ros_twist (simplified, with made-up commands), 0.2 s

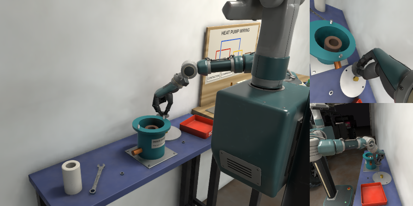R 563 -191 918, -1 0 -100, 75 67 0, 6, tips 15 35 124, 24 53 125, 5 59 125, -10 43 56, -22 42 51. Camera -198 606 1407, 66 -65 -38, -69 -72 2

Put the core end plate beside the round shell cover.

twist: {linear: {x: 0.000, y: 0.000, z: -0.145}, angular: {x: 0.00, y: 0.00, z: 0.00}}
gripper: {position: 0.000}
thumb: {thumb_x: 0.000, thumb_y: 0.000, thumb_z: 0.000}
index: {index_x: 0.000, index_y: 0.000, index_z: 0.000}
middle: {middle_x: 0.000, middle_y: 0.000, middle_z: 0.000}
ring: {ring_x: 0.000, ring_y: 0.000, ring_z: 0.000}
little: {little_x: 0.000, little_y: 0.000, little_z: 0.000}
